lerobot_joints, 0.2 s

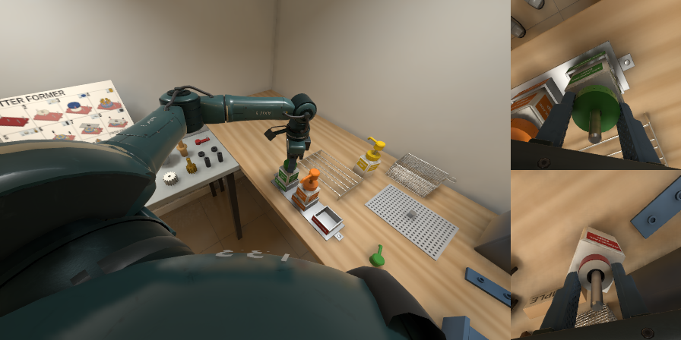R joints 89 74 -102 65 -84 77 -148, 445 -587 111, 2 0 -100, 66 75 1, 35. L joints 80 35 -87 83 -97 86 166, 524 180 113, 0 0 -100, 88 47 -1, 45. Torso joints 472. Base. Camera 96 44 540, 57 38 -73, 55 -83 0
{"right_j1.pos": 88.5, "right_j2.pos": 73.9, "right_j3.pos": -101.8, "right_j4.pos": 65.3, "right_j5.pos": -84.5, "right_j6.pos": 77.0, "right_j7.pos": -147.6, "right_grip.pos": 32, "left_j1.pos": 80.4, "left_j2.pos": 35.0, "left_j3.pos": -87.4, "left_j4.pos": 83.3, "left_j5.pos": -97.2, "left_j6.pos": 86.3, "left_j7.pos": 166.3, "left_grip.pos": 41, "t1.pos": 472.2, "forward.pos": 0.0, "left.pos": 0.0, "turn_left.pos": 0.0}

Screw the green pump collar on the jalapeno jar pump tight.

{"right_j1.pos": 88.5, "right_j2.pos": 73.9, "right_j3.pos": -101.8, "right_j4.pos": 65.3, "right_j5.pos": -84.5, "right_j6.pos": 77.0, "right_j7.pos": -147.1, "right_grip.pos": 44, "left_j1.pos": 80.4, "left_j2.pos": 35.0, "left_j3.pos": -87.4, "left_j4.pos": 83.3, "left_j5.pos": -97.2, "left_j6.pos": 86.3, "left_j7.pos": 166.2, "left_grip.pos": 37, "t1.pos": 472.2, "forward.pos": -0.1, "left.pos": -0.1, "turn_left.pos": 0.0}
